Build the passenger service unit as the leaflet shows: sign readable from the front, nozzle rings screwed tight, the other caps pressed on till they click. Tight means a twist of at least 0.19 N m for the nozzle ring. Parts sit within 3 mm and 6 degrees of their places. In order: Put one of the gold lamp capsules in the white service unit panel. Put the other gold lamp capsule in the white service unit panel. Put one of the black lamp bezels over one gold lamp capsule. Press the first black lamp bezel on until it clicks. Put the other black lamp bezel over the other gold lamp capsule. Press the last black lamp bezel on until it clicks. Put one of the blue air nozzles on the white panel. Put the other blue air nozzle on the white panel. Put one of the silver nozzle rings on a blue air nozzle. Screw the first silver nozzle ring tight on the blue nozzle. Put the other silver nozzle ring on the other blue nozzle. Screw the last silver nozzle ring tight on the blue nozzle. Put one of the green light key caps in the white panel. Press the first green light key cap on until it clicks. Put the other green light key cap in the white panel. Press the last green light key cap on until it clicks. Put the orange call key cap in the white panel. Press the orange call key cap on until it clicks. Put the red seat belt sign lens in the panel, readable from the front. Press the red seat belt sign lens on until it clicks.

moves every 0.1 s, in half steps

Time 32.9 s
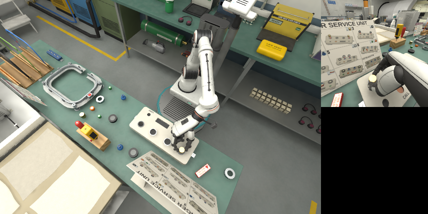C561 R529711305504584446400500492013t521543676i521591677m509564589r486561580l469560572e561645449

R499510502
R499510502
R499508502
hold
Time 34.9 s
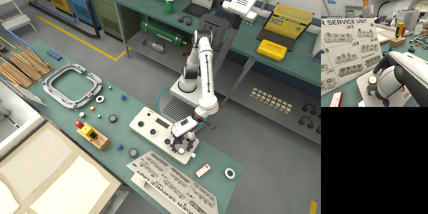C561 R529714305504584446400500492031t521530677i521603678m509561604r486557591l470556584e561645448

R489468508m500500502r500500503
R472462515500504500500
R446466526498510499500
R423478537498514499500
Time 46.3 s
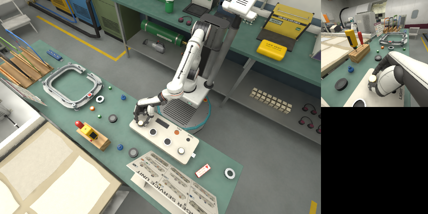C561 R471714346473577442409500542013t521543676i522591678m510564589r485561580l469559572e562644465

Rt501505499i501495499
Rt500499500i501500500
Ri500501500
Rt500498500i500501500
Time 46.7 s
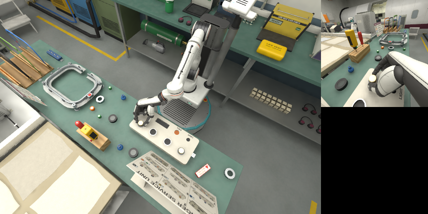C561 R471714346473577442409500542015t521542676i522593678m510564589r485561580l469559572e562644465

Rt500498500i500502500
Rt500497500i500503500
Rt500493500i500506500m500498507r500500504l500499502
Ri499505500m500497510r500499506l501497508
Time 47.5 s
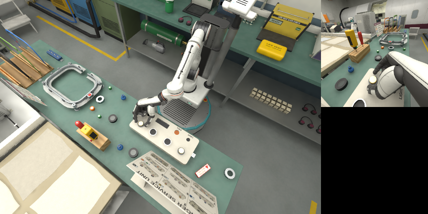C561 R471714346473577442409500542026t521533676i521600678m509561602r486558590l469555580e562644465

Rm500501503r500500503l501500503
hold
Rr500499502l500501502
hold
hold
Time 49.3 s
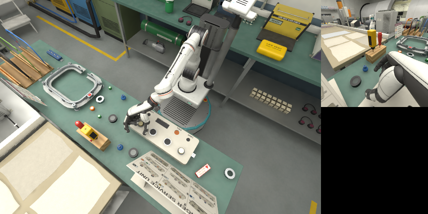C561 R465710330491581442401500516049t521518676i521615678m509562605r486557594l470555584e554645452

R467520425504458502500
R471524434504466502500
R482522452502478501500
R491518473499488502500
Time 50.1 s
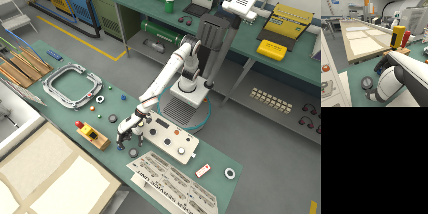C561 R459718311509584446401500484049t521518676i521615678m509562605r486557594l470555584e544650439

R501498503500500500500
hold
R501502498
R505516491
R509528482
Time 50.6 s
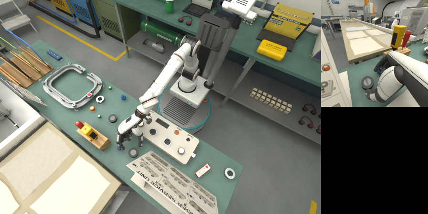C561 R459719311509584446401500484049t521518676i521615678m509562605r486557594l470555584e543650438

R509534478
R506532479
R505524485
R504514493
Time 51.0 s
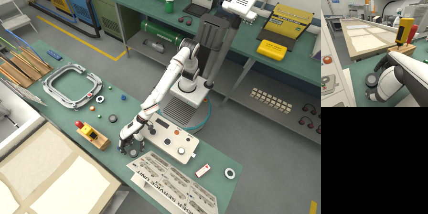C561 R461726306509584447401500484049t521518676i521615678m509562605r486557594l470555584e542652434

R501504498
hold
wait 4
R501496503
hold
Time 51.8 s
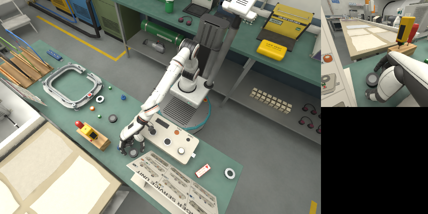C561 R461727305509584446401500484049t521518676i521615678m509562605r486557594l470555584e542652434

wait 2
Rt500507500i500496500
Rt500512500i500490500
Rt500514500i500488500
Rt500510500i500488500
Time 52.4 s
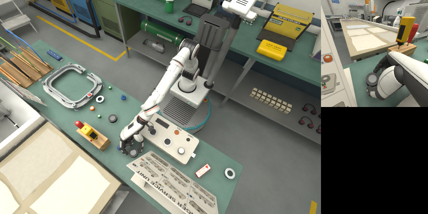C561 R461727305509584446401500484035t521528677i522606678m509562605r486557594l470555584e542652434

Rt500502500i500497500r500500499
Rt501508498i501491498m500500496r500500496l500501497
Rt502516496i502484496m500499495l501500496
Rt502518496i502483496r500500496l501501496
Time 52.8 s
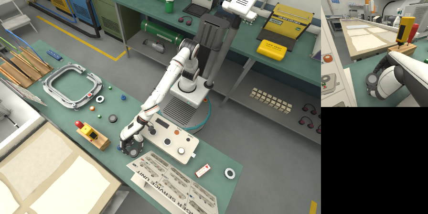C561 R461727305509584446401500484029t521531676i522602677m509562602r486557591l470556582e542652434

R501494503t502520496i502482496m500500495r500500496l501501496
R501484503t501519496m500500495r500500496
R503468504r500501496l500501497
R507448504m500500496r500501496l500501497
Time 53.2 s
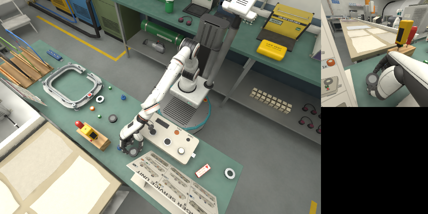C561 R461723306509584446401500484028t521532676i522601677m509561596r486558586l470557577e542651435

R519434507m500500496r499501496l500501497
R539426516
R562430525m500501496r499501497l500501497
R578450531
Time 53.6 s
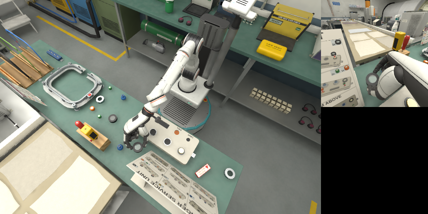C561 R471708309508584446401500484029t521532676i522601677m509562591r486558582l469559574e548648441

R590472535
R596490536501498498500m500502499r500502498l500501499
R599498530
R604500521
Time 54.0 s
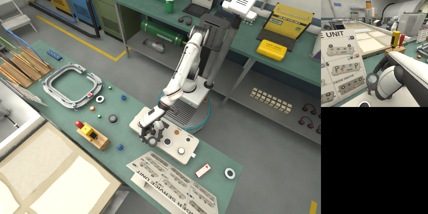C561 R489705315508584446401499484030t521532676i522601677m509564589r486560580l469560572e557645454

R603500510
R601502495
R600504479
R598504462
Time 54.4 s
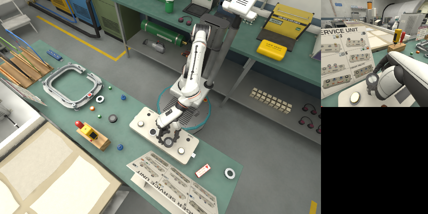C561 R514705313508584446401499484030t521532676i522601677m509564589r486560579l469560572e560644459

R587506457
R575512459
R555516467
R532518481
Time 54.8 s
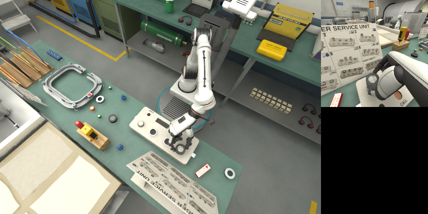C561 R528708305508584447401499484030t521532676i522601677m509564589r486560579l469560572e561645452

R515516492
hold
hold
hold
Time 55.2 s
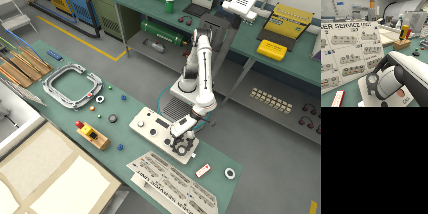C561 R529710304509584446401500483030t521532676i522601677m509564589r486560579l469560572e561645451

Rt503519496r500501500
hold
R498498504
R499500506
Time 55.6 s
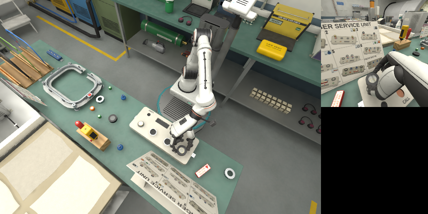C561 R529710304509584446401500483030t522532676i522601677m509564589r486561580l469560572e561645451

R499504506
R500506504
R499508502
R499510502
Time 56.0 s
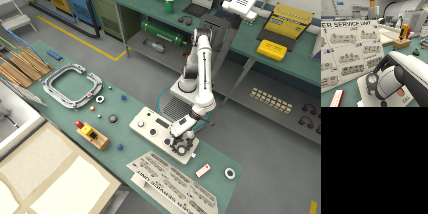C561 R529712305509584446401500483030t522532676i522601677m509564589r486561580l469560572e561645451

R499512502
R501510503
R501508503
R498506504
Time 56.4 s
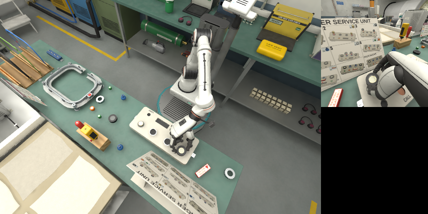C561 R529714305509584446401500483030t522532676i522602677m509564589r486561580l469560572e561645451

hold
R499502502
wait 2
Rt501511498i501490498
Rt500501500i500499500
Rt500499500i500501500
Rt500498500i500501500
Rt500498500i500502500
Rt500498500i500502500
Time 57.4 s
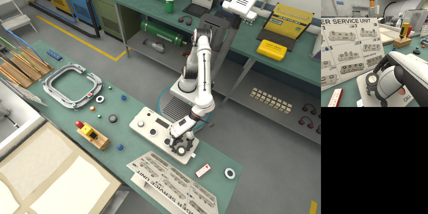C561 R529715305509584446401500483034t522529676i522604678m509564589r486561580l469560572e561645451

Rt500491500i500509500m500499505r500499502l500499502
Rm500498510r500499505l501497507
Rt499493500m500497511r500498505l501498505
Rm500499510r500498509l501498507
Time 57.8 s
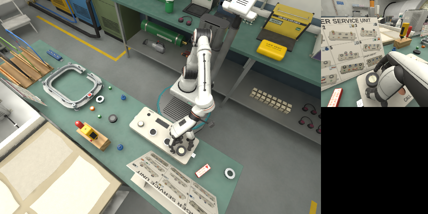C561 R529715305509584446401500483045t522521676i522613678m509562598r486560584l469557578e561645451

Rr500499506l500500504
Rm500501504r499501505l500500502
R499492502r500500503l500500502
R499484502
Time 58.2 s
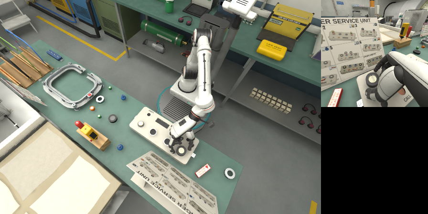C561 R529714305509584446401500483046t521520676i522613678m509562605r486559591l469557581e561645451

R496474500503500499500r500499502
R489464499508500502500r500499502l501499502
R476466494513500502500
R460478491514500503500
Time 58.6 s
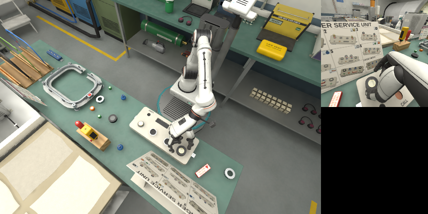C561 R527708304508587451401500483046t521520676i522613678m509562605r486557594l469556584e560645448

R452492489514500503500
R455500491510500503500
R469508495504500500500
R487512500
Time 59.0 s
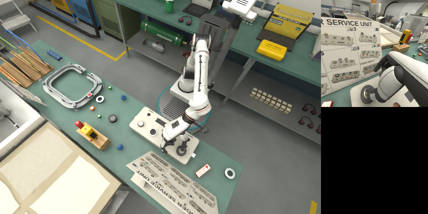C561 R518709302508591459401501483046t521520676i522613678m509562605r486557594l470556584e559647442

R496514503
R499520506
R498530508
R497542505t498500501
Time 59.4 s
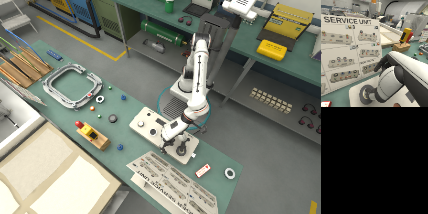C561 R517711303509590457402501483046t525520676i522613678m509562605r486557594l470556584e558647443

R498546504
R500544500t493500501
R501542498t492500501
Rt490499501
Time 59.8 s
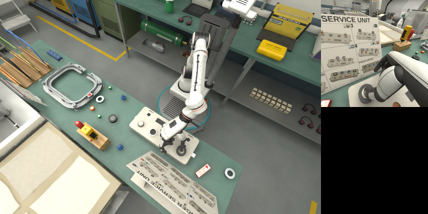C561 R517712304512589457402504482046t528521676i522613678m509562605r486557594l470556584e558647443

Rt488499501
R500532496t487496500i499502500
R501514494t486496500
R494494499503504511500t486495499
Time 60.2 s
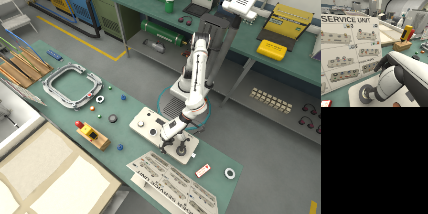C561 R517711303511590457402504482047t525520677i521614678m509562605r486557594l470556584e558647443

R479472514502506510500t487495499
R458460535498510508500t490497499
R435466552495514504500t503500500
R423484564493518501500t508502500
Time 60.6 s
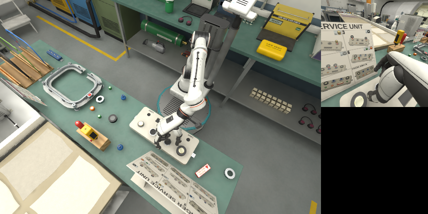C561 R508705309505590456401500490052t512516676i521615678m509562605r486557594l470556584e558646447

R421494567493518501500t509502500
R421498567495520502500
R422500566495522502500
R422502566493522501500
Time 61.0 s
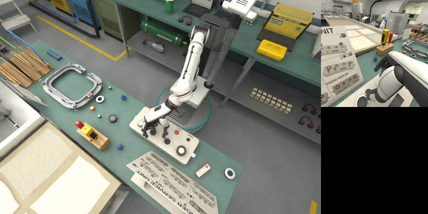C561 R491705323498587451400500504050t521518676i521615678m509562605r486557594l470556584e558645455

R422502566493522501500
R422502566495524502500
R422502566495524502500
R422502566494524504500
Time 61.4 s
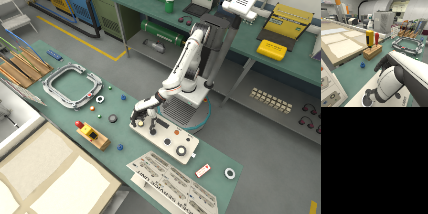C561 R473705337490584447402501521050t521518676i521615678m509562605r486557594l470556584e559644460

R422502566494524504500
R423500564494524504500
R423502564494522504500
R423504564495522504500
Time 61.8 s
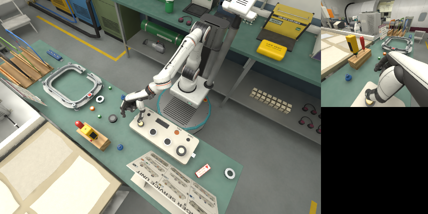C561 R455705351479581445407501536050t521518676i521615678m509562605r486557594l470556584e560644462

R421508563495522504500
R421514558495522504500
R421524554495522504500
R428534544495518504500
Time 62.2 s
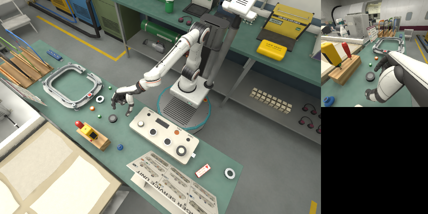C561 R437709364469578446414501550050t521518676i521615678m509562605r486557594l470556584e557644460

R442544526496514503500
R460544513498512504500
R479534503498508504500
R493522496499504502500
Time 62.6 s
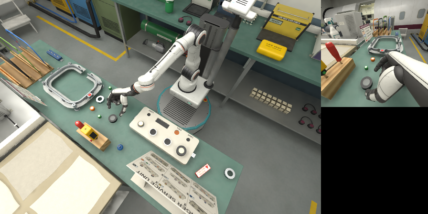C561 R428717368464577447418500557050t521518676i521615678m509562605r486557594l470556584e552645456

R499510497
R500502500
hold
hold
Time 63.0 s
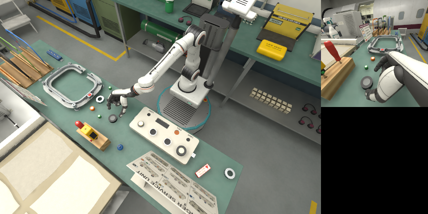C561 R427719368463577447418500558050t521518676i521615678m509562605r486557594l470556584e552645455

R494510490
R488522480
R484532474
R484532474
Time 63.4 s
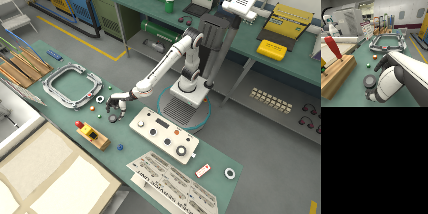C561 R424724363463577448418500558050t521518676i521615678m509562605r486557594l470556584e548646451

R488526480
R493516487
hold
R500498500
hold
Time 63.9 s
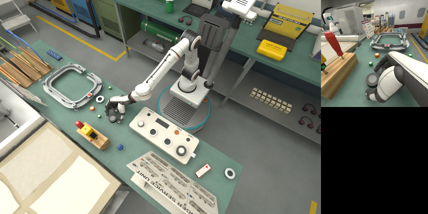C561 R423727361463577447418500558050t521518676i521615678m509562605r486557594l470556584e545647448

hold
Rt500503500i500497500
Rt500509500i500492500
Rt500512500i500488500
Rt500511500i500488500
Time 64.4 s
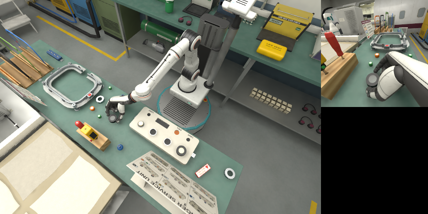C561 R423727361463577447418500558039t521525676i521608678m509562605r486557594l470556584e545647448

Rt500499500i501500500
Rt500503500i501496500m500500499r500500499l501500499
Rt501511498i502489498m500500496r500500496l501501496
Rt501521496i502480496m500500495
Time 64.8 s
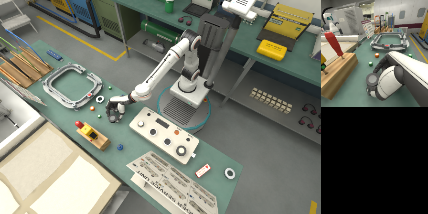C561 R423727361463577447418500558030t521530676i522601677m509562603r486557591l470556582e545647448

Ri502482496m500500495r500500496l501501496
Rt502519496i502481496m500500496r500500496l501501497
Rt502518497m500500496r500500496l501501497
R502488501m500500496r500501496l500501497
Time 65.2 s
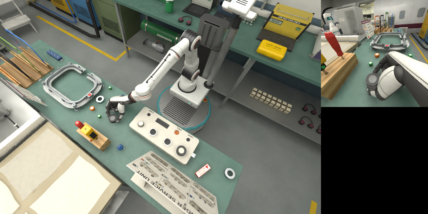C561 R423727361463577447418500558029t521531676i522601677m509562597r486557587l470557578e545647448

R504476500m500500496r500501496l500500497
R517458497500498500500m500500496r499501496l500501497
R532448494500494500500m500500496r499501496l500501497
R553444489500490500500m500501496r499501497l500501497
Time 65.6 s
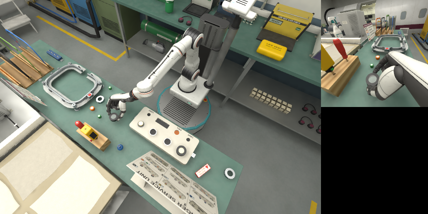C561 R428718359465577446417500555029t521531676i522601677m509562592r486559582l469559574e548646450

R569446484500488500500
R582450481500488500500m500502498r500502498l500501499
R585454478500486500500
R588460477501484498500
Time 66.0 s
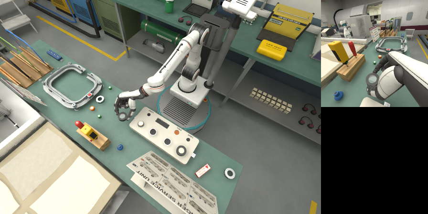C561 R446708354469576443412499547031t521531676i522601677m509564589r486560580l469560572e557644459

R591466477501484498500
R591476477501486498500
R589488476499486497500
R575510480499488497500
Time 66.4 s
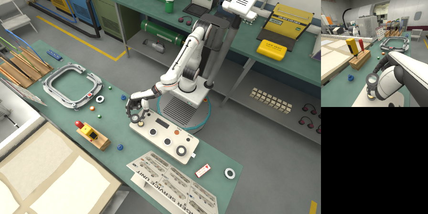C561 R465703349475576441408499538031t521531676i522601677m509564589r486560580l469560572e563644467

R554530487501490498500
R529536492
R510528498498496499500
R502516501
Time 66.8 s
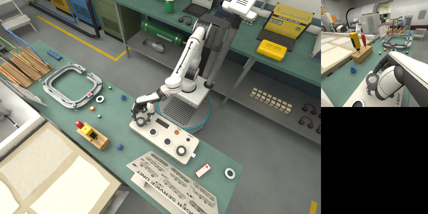C561 R471710347477577440406500535031t521531676i522601677m509564589r486560580l469560572e563644468

hold
hold
hold
R499500497
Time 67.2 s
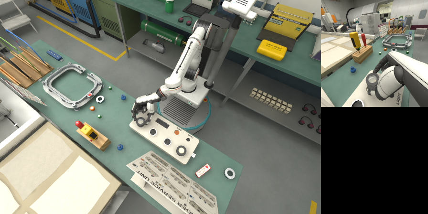C561 R471710347478577440406500535031t521531676i522601677m509564589r486560580l469560572e564644469

R498502495
R497506496
R498508499
R500510500
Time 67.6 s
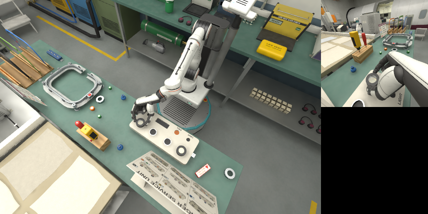C561 R470712346478577440406500535031t521531676i522601677m509564589r486560580l469560572e563644467

R502510501
R501510503
R499510502
R499510502
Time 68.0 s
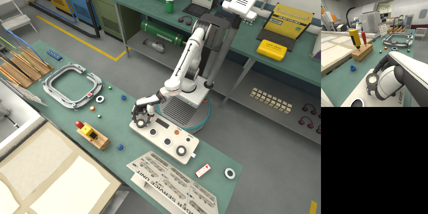C561 R470714346478577440406500535031t521531676i522601677m509564589r486560580l469560572e563644467

R499508502
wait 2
Rt500513498i501487498
Rt500504500i500496500
Rt500499500i500501500
Rt500499500i500501500
Rt500498500i500502500
